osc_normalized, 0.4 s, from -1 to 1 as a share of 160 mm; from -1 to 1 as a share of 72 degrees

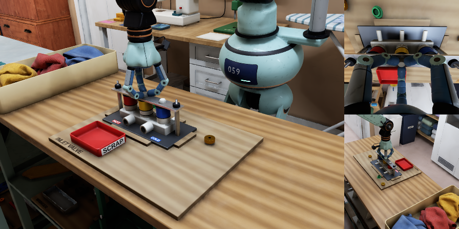R 577 32 102, 0 -1 -100, 46 89 -1, 13, tips 0 -14 132, 12 7 132, -13 7 132. Base. Camera 1068 603 436, -64 -62 -46, -68 73 -4

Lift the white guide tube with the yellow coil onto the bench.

[-0.002, 0.000, 0.204, 0.006, -0.008, 0.000, 1.00, 0.000, 0.000, 0.000, 0.000, -0.005, 0.001, 0.001, -0.004, -0.004, 0.000, 0.000, 0.000]
